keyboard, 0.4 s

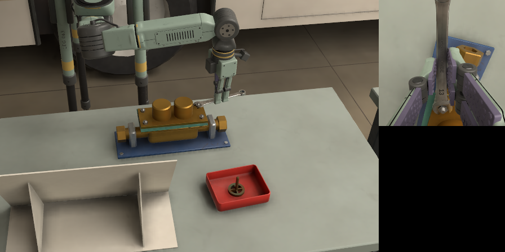R 121 1010 1335, 0 100 1, 41 1 -91, 13. Base. Camera 1130, 2 65 76, 100 -3 0

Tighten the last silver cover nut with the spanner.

> d5 s19 e16 x13
